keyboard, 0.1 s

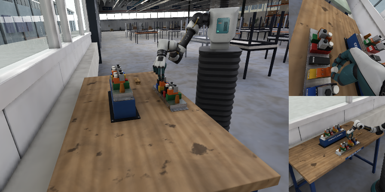R 103 328 1120, 0 100 0, -30 0 -95, 12, tips 16 33 124, 24 60 125, 6 59 126, -10 43 56, -22 42 51. Base. Camera 1327, -1 37 93, 100 4 0

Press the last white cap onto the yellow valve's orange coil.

> f2 x12
